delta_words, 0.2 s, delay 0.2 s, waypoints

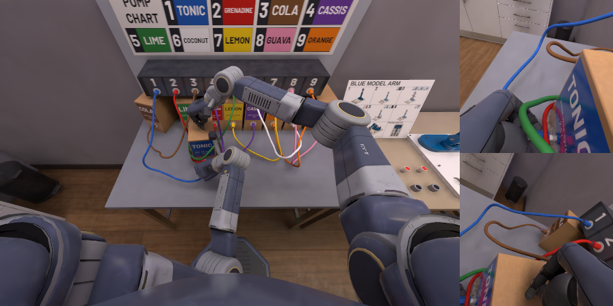R -116 451 442, -1 100 0, -94 -1 34, 0, tips 9 55 117, 20 34 118, 6 46 64, -10 43 56, -22 41 51. L -109 589 358, -11 76 64, 87 -24 43, 5, tips 11 -32 124, 15 -60 126, 6 -43 67, -10 -41 61, -21 -40 55. Base. Head 0 55. Camera 1449, 0 82 57, 100 0 0

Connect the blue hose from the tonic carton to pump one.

R left 1 down 9 tipright 1t509516492i503487491m500499500r500500500l500500500 L right 1 down 1 near 6 cw 5 open 9t506506501i500492499m500499506r500501504l500500502 B500500500 E503497
